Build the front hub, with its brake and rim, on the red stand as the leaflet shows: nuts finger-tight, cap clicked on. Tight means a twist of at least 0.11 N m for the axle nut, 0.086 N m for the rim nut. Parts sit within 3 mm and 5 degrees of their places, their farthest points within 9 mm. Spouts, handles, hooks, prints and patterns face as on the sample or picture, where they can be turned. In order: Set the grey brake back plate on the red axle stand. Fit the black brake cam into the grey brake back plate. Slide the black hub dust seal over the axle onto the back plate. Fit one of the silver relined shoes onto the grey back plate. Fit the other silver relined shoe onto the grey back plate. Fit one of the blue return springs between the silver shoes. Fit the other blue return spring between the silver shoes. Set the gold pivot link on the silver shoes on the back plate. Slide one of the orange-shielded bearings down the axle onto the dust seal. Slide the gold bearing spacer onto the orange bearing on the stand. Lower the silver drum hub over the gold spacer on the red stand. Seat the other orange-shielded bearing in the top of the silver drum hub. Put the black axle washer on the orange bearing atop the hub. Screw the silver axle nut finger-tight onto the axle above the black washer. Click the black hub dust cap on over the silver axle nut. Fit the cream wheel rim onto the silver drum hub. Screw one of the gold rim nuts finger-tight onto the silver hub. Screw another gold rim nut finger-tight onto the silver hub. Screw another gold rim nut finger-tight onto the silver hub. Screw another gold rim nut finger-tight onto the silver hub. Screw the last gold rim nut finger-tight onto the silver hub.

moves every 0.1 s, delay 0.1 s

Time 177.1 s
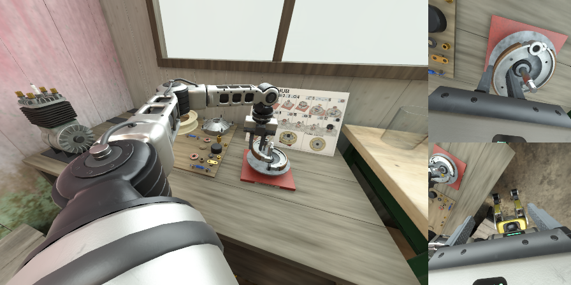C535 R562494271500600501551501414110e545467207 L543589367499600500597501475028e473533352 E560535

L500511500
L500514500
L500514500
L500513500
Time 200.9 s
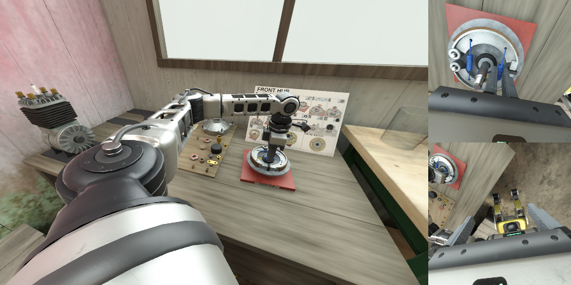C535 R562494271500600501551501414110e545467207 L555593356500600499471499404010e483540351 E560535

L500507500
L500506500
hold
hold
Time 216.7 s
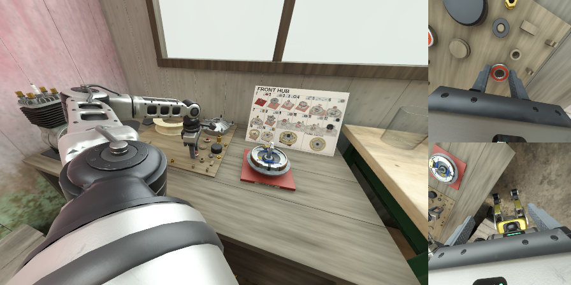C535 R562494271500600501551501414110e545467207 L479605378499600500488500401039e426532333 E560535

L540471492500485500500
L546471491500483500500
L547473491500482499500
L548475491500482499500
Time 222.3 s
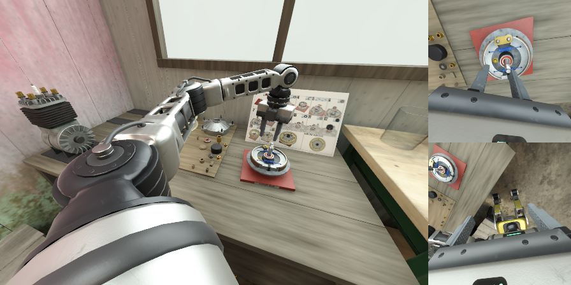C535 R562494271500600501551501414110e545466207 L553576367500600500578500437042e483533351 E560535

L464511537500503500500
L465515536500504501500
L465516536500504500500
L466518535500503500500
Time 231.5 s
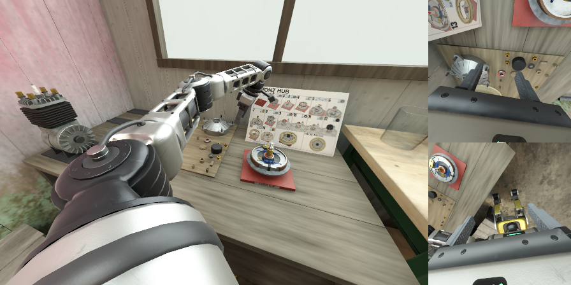C535 R562494271500600501551501414110e545466207 L530574403475596513454500411067e488530350 E560535

L485505526504519504500e490500501
L484506526504519504500
L484506527504520504500
L485506527504519504500
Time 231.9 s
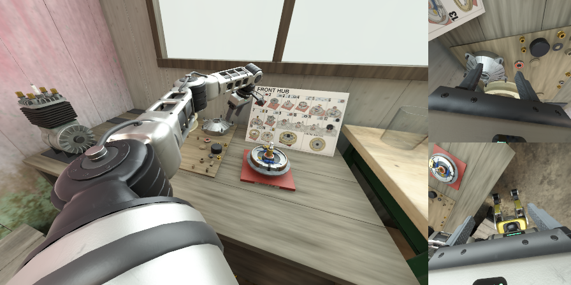C535 R562494271500600501551501414110e545466207 L522576416475593527428501430067e484530351 E560535

L485507527505519504500
L485508527505519503500
L485508526505519502500
L486508526505519502500
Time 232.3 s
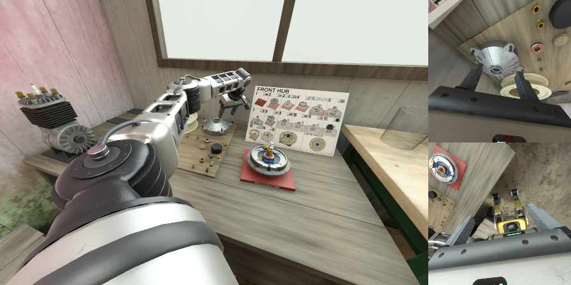C535 R562494271500600501551501414110e545467207 L517579426478590538413500450067e480532352 E560535

L486510526505519502500
L486511527505519502500
L486511527505519501500
L488511524505518500500
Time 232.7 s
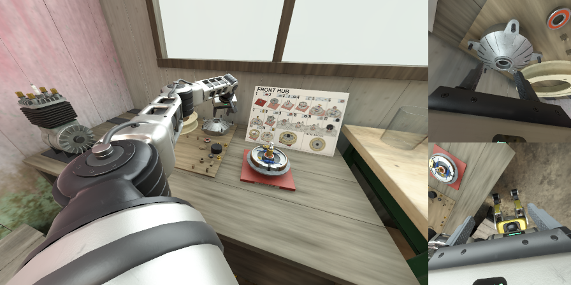C535 R562494271500600501551501414110e545467207 L510584439489586550402499480067e475535352 E560535

L489511521505516500500
L492508515504512500500
L497503507
hold
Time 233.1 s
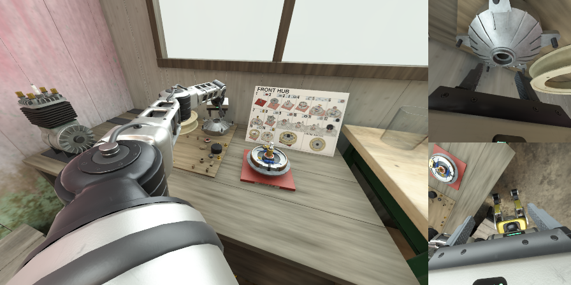C535 R562494271500600501551501414110e545466207 L505588448501583556400500503067e473538352 E560535

hold
hold
hold
L500508500
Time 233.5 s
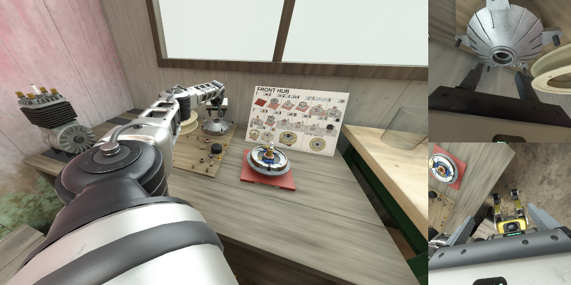C535 R562494271500600501551501414110e545466207 L505588448502582557400500504067e473538352 E560535

L499516499
L499517499499499500500
L500513500
L501507500500500500500
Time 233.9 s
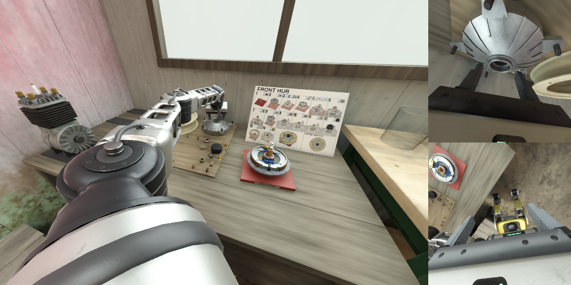C535 R562494271500600501551501414110e545466207 L505593448502583556400500503067e473540352 E560535

hold
hold
hold
L500500500500500500460
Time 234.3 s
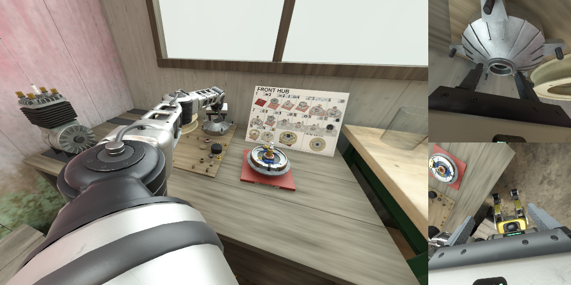C535 R562494271500600501551501414110e545467207 L505595448502583556400500503067e474541352 E560535

L500500500500500500460
L500500500500500500460
L500500500500500500490
L500500500500500500490
L500500500500500500490
L500497500
L500491500
L500485500
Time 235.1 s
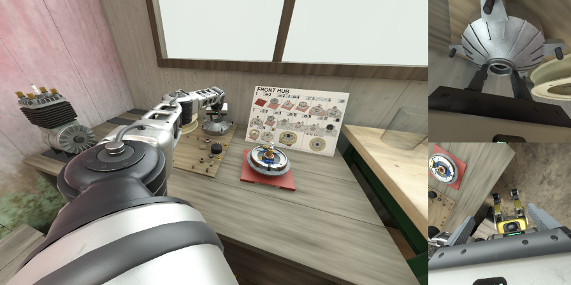C535 R562494271500600500551500414110e545466207 L505595448502583556400500503049e474541351 E560534

L500480500
L501482500
L501486499
hold
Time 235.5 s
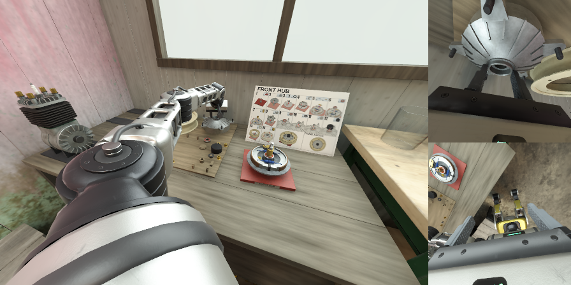C535 R562494271500600500551500414110e545466207 L505590448501583556400500503049e474539351 E560535

L500493499
hold
hold
hold
L501494498
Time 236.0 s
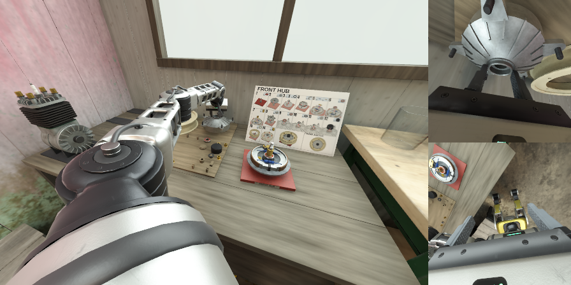C535 R562494271500600500551500414110e545466206 L505589448501583556400500503049e473538351 E560535

hold
hold
hold
L500487499
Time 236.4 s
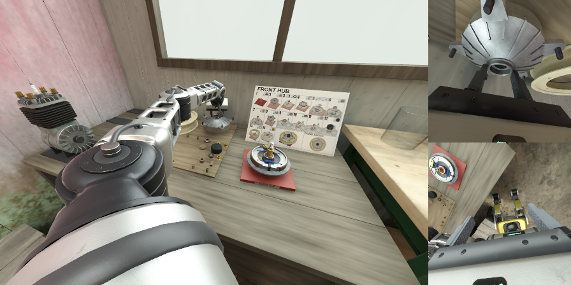C535 R562494271500600500551500414110e545466206 L505589447501583556400500503049e473538351 E560535

L502479496
Re499500500 L507474486e484488499
L511474474e473487498
L513474464501499500500
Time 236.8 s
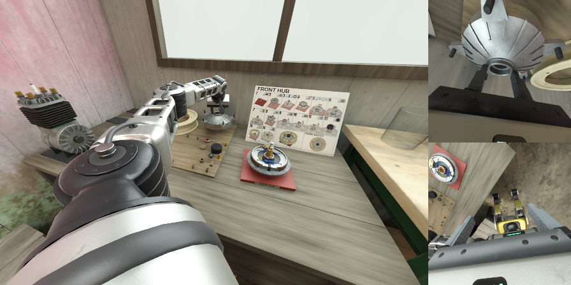C535 R562494271500600500551500414110e545466206 L507582444501583556400499503049e470536351 E560535

L516474460
L518474458
L519474458501500499500
L519474459
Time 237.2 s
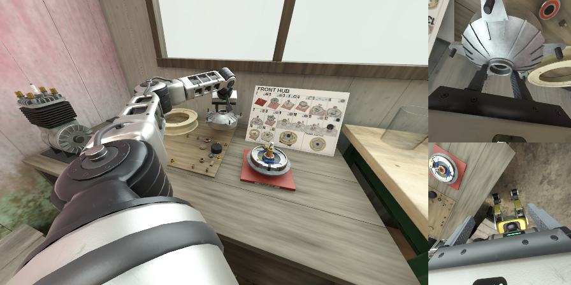C535 R562494271500600500551500414110e545466207 L512574430500583556400499502049e459533350 E560535

L521475459501499499500
L524477460
L526478460500499500500
L528479461
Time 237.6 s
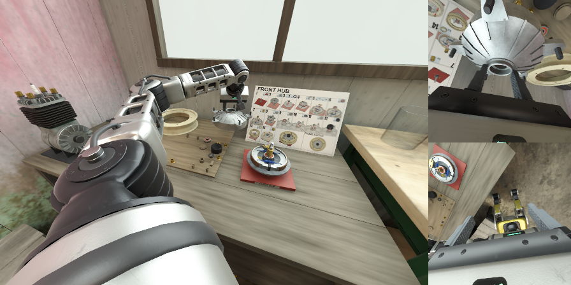C535 R562494271500600500551500414110e545466207 L522565411500583556400500500049e457532349 E560535

L529481461501499500500e518492503
L530484462e520492503
L529487461e520491502
L529491462500499499500
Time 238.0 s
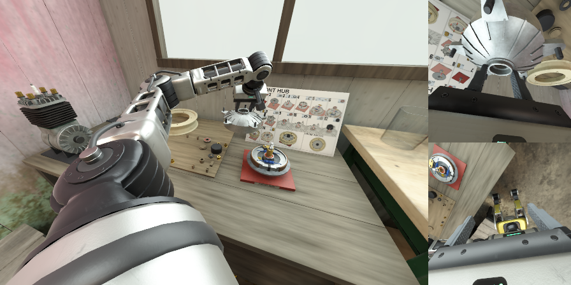C535 R562494271500600500551500414110e545467207 L534560395499583556400499499049e464529350 E560534

L528493463
L528495463501499500500
L526497463
L526498463501499500500
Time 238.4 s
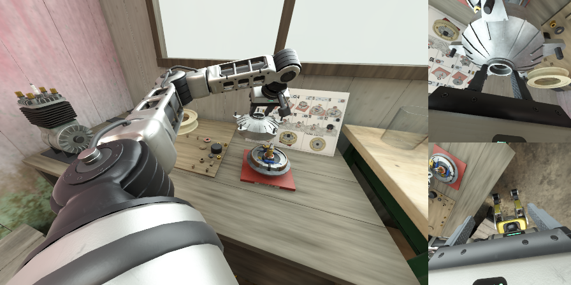C535 R562494271500600500551500414110e545466207 L544558382498583556400500497049e475527351 E560535

L525498465
L522500470e525494496
L516503476500500500500
L508506486
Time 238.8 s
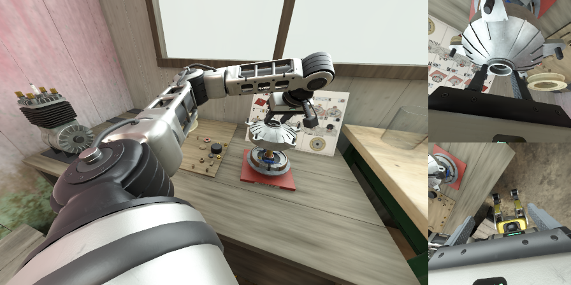C535 R562494271500600500551500414110e544466207 L556559366497582556400499496049e486525350 E560535

L503508494
L500505499
hold
hold
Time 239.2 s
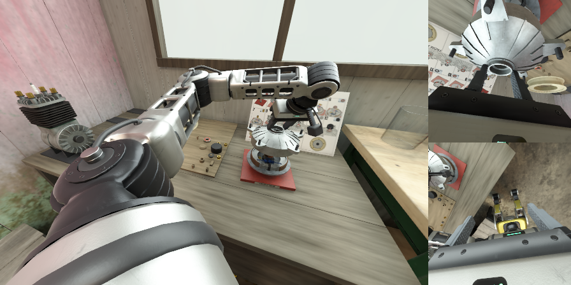C535 R562494271500600500551500414110e545467207 L557563364497583556400499496049e489526350 E560535

hold
hold
hold
L499496498
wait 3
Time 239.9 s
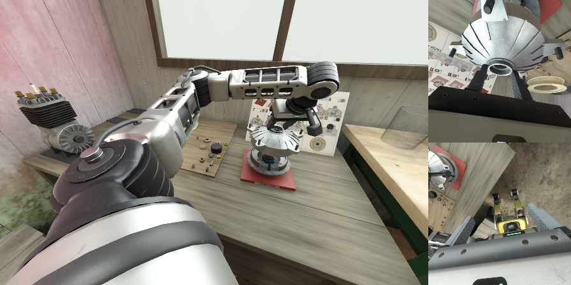C535 R562494271500600500551500414110e545467207 L557563364497583556400499496049e489526350 E560535

L499497499500499499500
L499500499
L499508498
L500516498
L499521499
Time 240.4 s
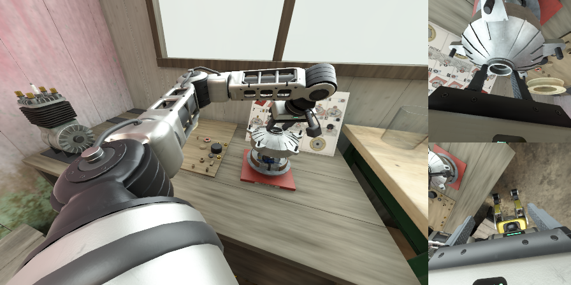C535 R562494271500600500551500414110e545467207 L557565364497583556400500495049e488527350 E560535

L499520499
L499516499
L500511498
L500509498
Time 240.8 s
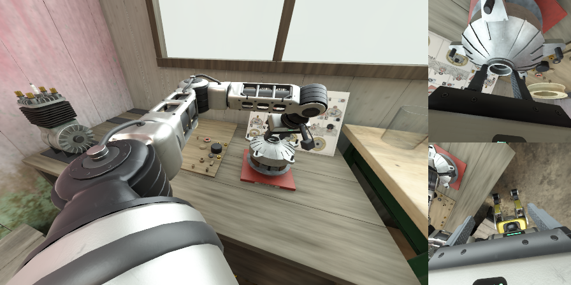C535 R562494271500600500551500414110e545466207 L557575364497583556400500495049e488531350 E560535

L500509498
L500509498
L499508499
L499503499
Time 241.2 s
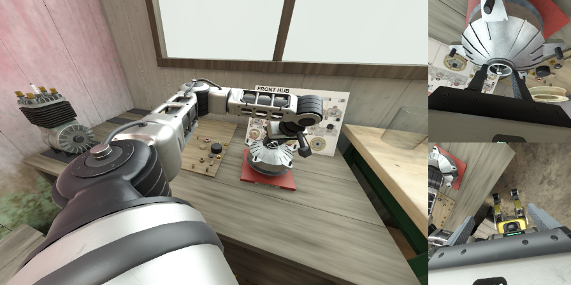C535 R562494271500600500551500414110e545467207 L557580364497583556400500495049e488533350 E560535

hold
hold
hold
L499508500
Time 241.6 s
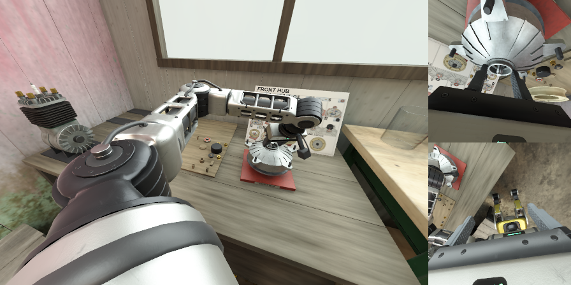C535 R562494271500600501551501414110e545467207 L557581364498582557400501495049e488534351 E560535

L499513501
L499517502
L499521502
hold
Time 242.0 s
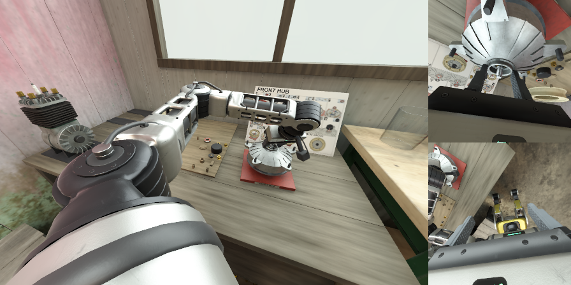C535 R562494271500600501551501414110e545467208 L557583365498582557400501495049e489534351 E560535

hold
L499512501
L499506500e498498500
L499501499e499496500
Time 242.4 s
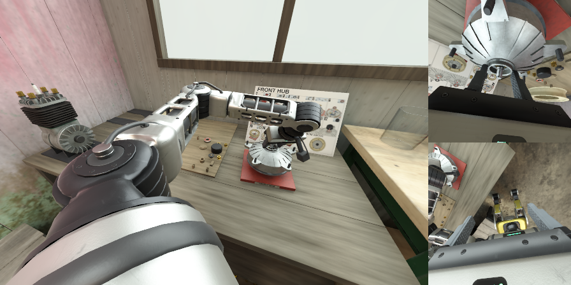C535 R562494271500600501551501414110e545467207 L557583365497582558400501495049e489535351 E560535

L499498498
L499497498
hold
hold
L499500500500500500510
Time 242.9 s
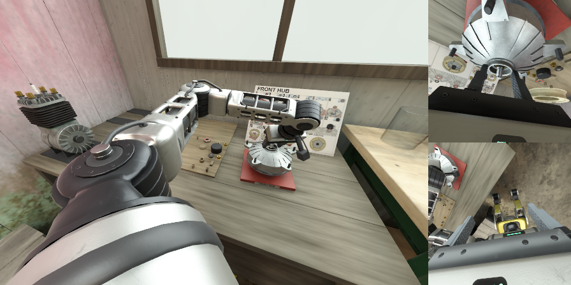C535 R562494271500600500551501414110e545467207 L557583364498583556400501495049e488534350 E560535

L499500500500500500509
hold
L500500500
L500497500
L500490500
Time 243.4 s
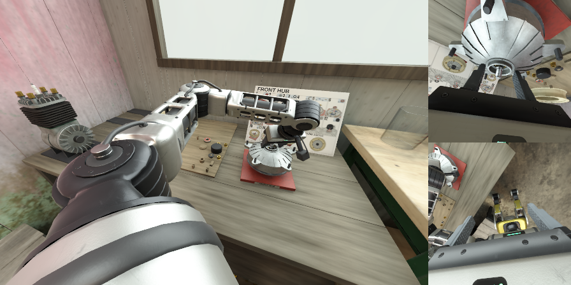C535 R562494271500600500551500414110e545467207 L557583364498583556400501495058e488534351 E560535

L496484503499499500500
L489481508497498500500
L479483516494497500500
L468490524491495500500
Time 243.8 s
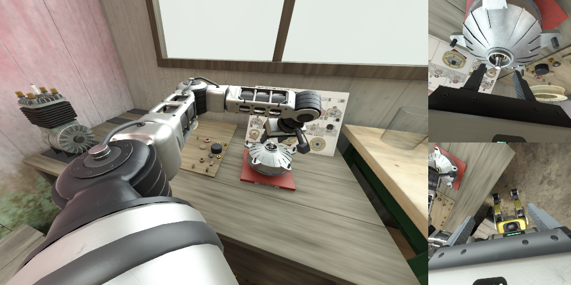C535 R562494271500600501551501414110e545467207 L555577366497584555400501493058e486532351 E560535

L460498530490494499500
L457506532490494499500
L457512531489494499500
L459515530489494498500
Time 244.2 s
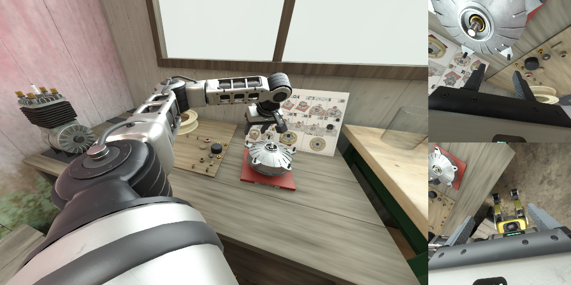C535 R562494271500600501551501414110e545467207 L539576378494591542401500486058e471532352 E560535

L460516530490494498500
L460518530490495498500
L460519530490495498500
L461521530490494498500
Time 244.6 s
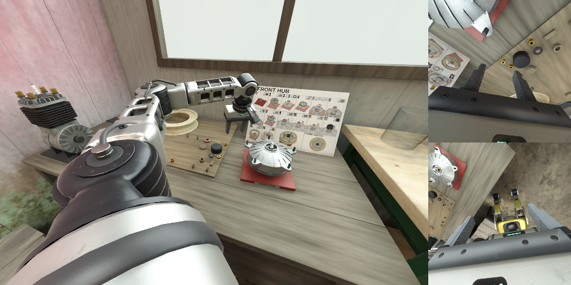C535 R562494271500600501551501414110e545467207 L522583390494596527403500477058e458534350 E560535

L462522529491494497500
L462523528491494497500
L463524527491495497500e501501501
L466525526492495497500e507501503
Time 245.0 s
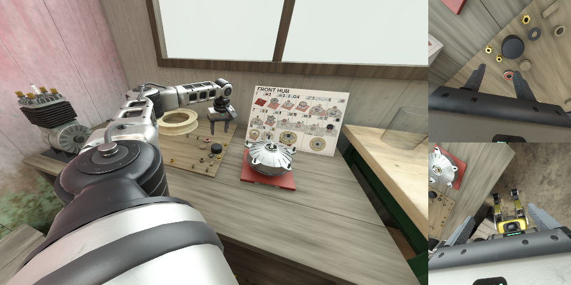C535 R562494271500600501551501414110e545467207 L505592403496599512405500469058e453536349 E560535

L472522522494496498500
L479517516495497499500
L488509510497498499500
L495504504
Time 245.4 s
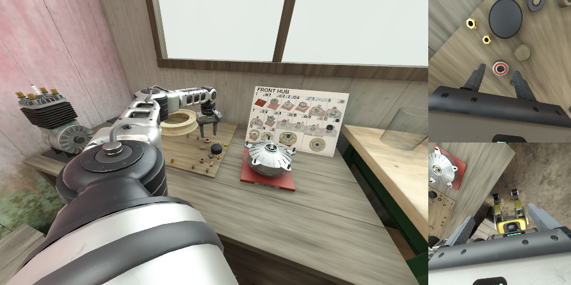C535 R562494271500600501551501414110e545466207 L493602412499600501407500463058e457538350 E560535

hold
hold
hold
hold
hold
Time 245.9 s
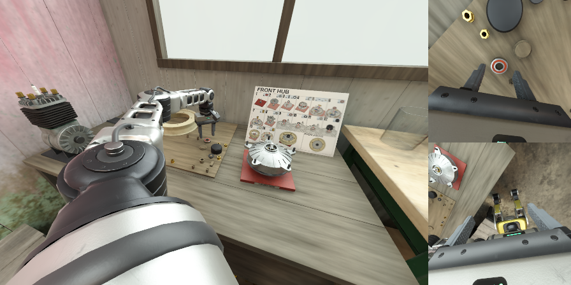C535 R562494271500600501551501414110e545466207 L492603413500600500407500463058e458538350 E560535

L501501500
hold
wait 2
L500508500
L500516500
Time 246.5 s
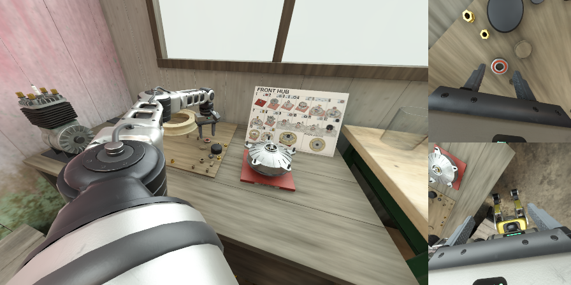C535 R562494271500600501551501414110e545466207 L492603413500600500407500463058e459539350 E560535

L500517501499500500500
L500513501
L500508500
hold
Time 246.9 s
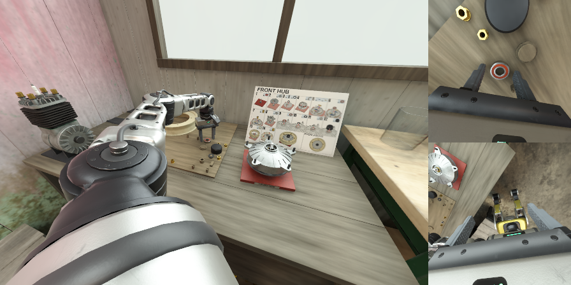C535 R562494271500600501551501414110e545466207 L492609413500600499407499463058e461541350 E560535

hold
hold
L500499500500500500460
L500499500500500500460
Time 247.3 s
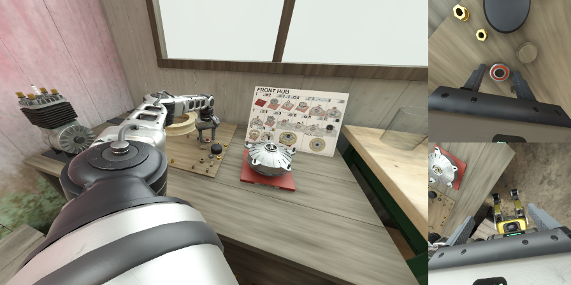C535 R562494271500600501551501414110e545466207 L492610413500600499407499463055e461541350 E560535

L500500500500500500460
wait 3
L500496500
L500489500
L504482497
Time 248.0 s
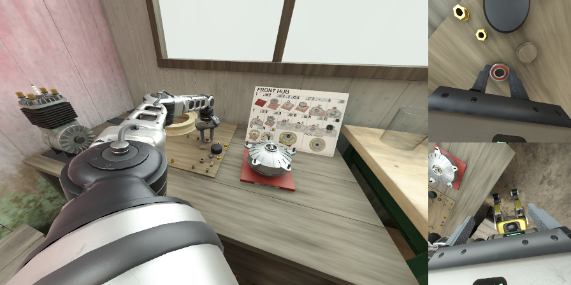C535 R562494271500600501551501414110e545466207 L492610413500600499407499463039e461541350 E560535

L510477492
L520474485
L530473478
L535472473500500500500
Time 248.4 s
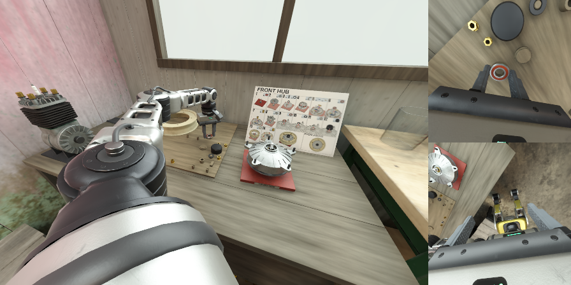C535 R562494271500600500551500414110e545466207 L496601410500600500407500463039e458538350 E560535

L537473471
L538474470
Re500501500 L539475470e511492503
L540476469
